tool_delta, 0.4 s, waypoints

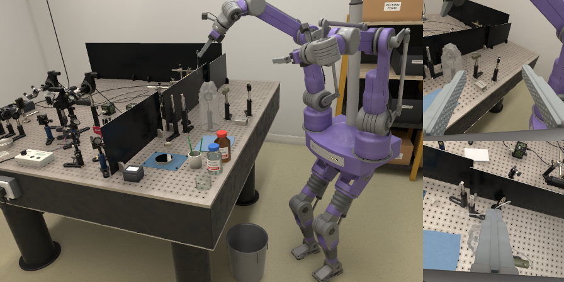R -67 291 1482, -61 76 24, 22 -13 97, 0. L 258 257 1181, -30 23 93, 90 -26 36, 80. Camera 1576, -3 45 89, 100 6 0

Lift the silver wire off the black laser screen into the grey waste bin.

R380450399517483490500 L500500500500500500500
